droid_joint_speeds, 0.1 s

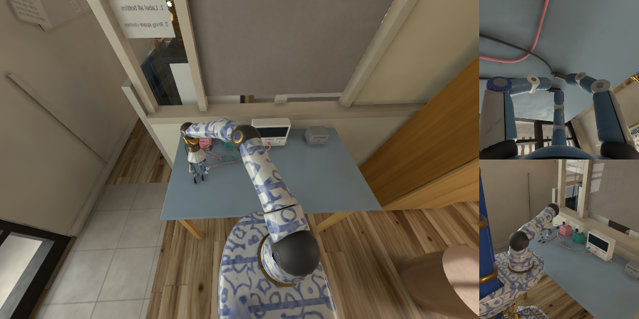R joints -11 73 47 61 142 -77 43, 497 312 46, -29 -5 -96, -94 -15 30, 26, tips 0 -22 133, 18 10 146, -18 10 146. Torso joints 490. Base. Camera 13 144 786, 60 -5 -80, -9 -100 0

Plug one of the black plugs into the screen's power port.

[-0.11, 0.23, -0.05, -0.30, -0.05, -0.01, -0.09, 0.81, 0.000, 0.000, 0.000, 0.000, 0.000, 0.000, 0.000, 0.000, 0.000, 0.000, 0.000, 0.000, 0.00]
